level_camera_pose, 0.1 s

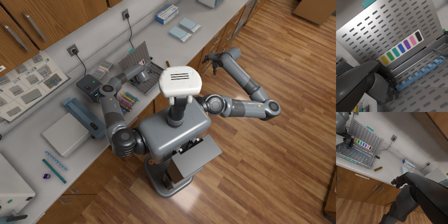R 323 873 778, 0 100 0, -52 0 85, 96, tips 17 -13 122, 29 106 123, 6 107 125, -18 107 121. L -201 1088 800, 0 100 10, 80 6 -60, 18, tips 17 -29 124, 25 -64 124, 6 -64 125, -13 -40 66. Base. Camera 1121, 4 90 44, 100 -4 0
R581718445500600500448500585096t500500500i500500500m500500500r500500500 L450772450500600510580506440018t500500500i500500500m500500500r500500500 B500500500

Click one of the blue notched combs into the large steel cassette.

L452769452498600509580507440009t500495500i500504500m500505500r500499499
